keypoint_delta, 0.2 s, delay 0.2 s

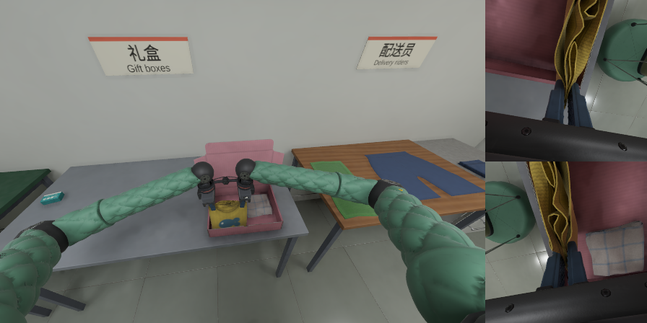R -2 635 472, -8 99 -6, -12 5 99, 6. L -136 636 457, 9 99 -4, 12 -5 -99, 7. Base. Camera 819, 0 62 78, 100 0 0

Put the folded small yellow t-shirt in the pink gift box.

R496526533501499492502501483 L496526533499497492501499483 B500500500
